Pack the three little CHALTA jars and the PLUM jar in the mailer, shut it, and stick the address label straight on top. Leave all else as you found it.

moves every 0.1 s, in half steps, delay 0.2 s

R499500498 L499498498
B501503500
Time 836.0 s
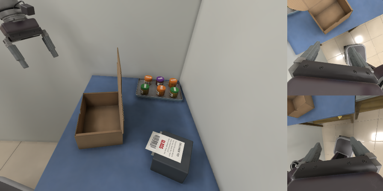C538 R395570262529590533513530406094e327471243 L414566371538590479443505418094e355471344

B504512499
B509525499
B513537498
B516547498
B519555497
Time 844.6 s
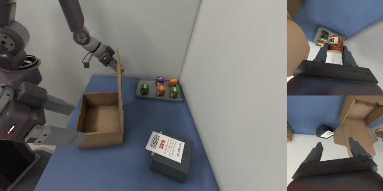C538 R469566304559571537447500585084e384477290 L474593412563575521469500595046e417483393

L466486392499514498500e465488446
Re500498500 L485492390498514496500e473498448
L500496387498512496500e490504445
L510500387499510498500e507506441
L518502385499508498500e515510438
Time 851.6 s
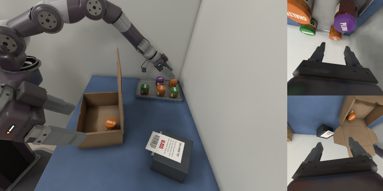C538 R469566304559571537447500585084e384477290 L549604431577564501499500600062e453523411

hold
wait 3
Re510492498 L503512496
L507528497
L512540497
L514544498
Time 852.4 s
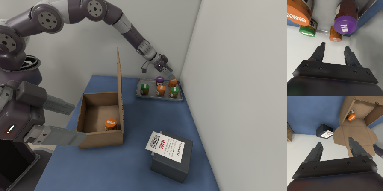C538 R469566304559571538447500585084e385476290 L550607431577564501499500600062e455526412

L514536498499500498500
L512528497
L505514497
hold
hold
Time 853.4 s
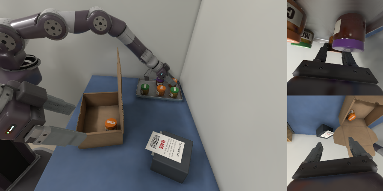C538 R469566304559571537447500585084e385476290 L554617430577564501499500600046e458536412

hold
L496476502
L490452502
L472428502502500499500
L450418497
L425424496
L405440496499500503500
L395454499
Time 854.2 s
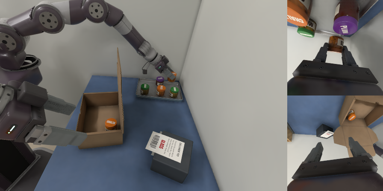C538 R469566304559571538447500585084e385476290 L547602431577564501499500600046e451517411

L390462497500500504500
L389470495500496504500
L387474491501492506500
L387480490499490507500
L387486485498486505500
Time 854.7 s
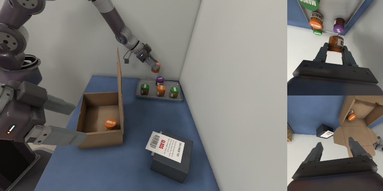C538 R469566304559571537447500585084e385476290 L520592430575566503496500600046e435497409

L389496480500482504500
L389502475500482504500
L392508467499482503500
L395512461500482500500
L404512446501486497500
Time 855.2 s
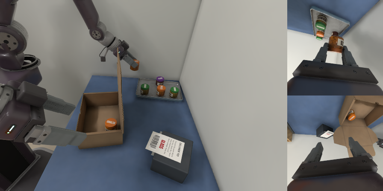C538 R469566304559571537447500585084e385476290 L491590425572568513482500598046e420488403

L413510433501492497500
L435508414500498496500
L458506398500502496500
L481502390500508496500
L494502385500512496500
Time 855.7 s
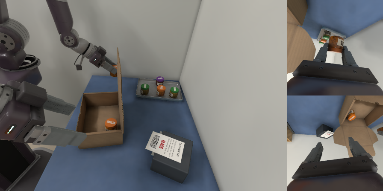C538 R468566304559571537447500585084e385476290 L470592407572566520473500596046e415486390

L502502382499514498500
L506502382499514498500
L510506387499512498500
L511510397
L512520428498504501500
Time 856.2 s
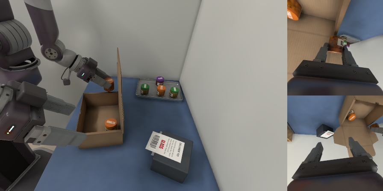C538 R469566304559571537447500585084e385476290 L470593378575564514482499598046e416488371

L510526460
L506518484
hold
hold
hold
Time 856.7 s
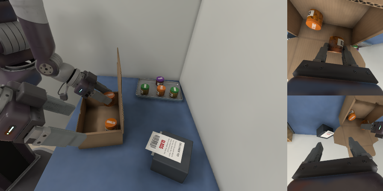C538 R469566304559571538447500585084e385476290 L474598365576564512485500599046e420493363

L502512499
L504530500
L504548503
L502558504
L502554504
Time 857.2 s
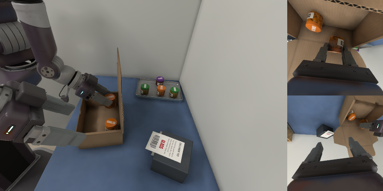C538 R469566304559571538447500585084e385476290 L474603365576564512485500599046e424498361

L499544503
L498532501
L497522499500500500513
L498512501
hold
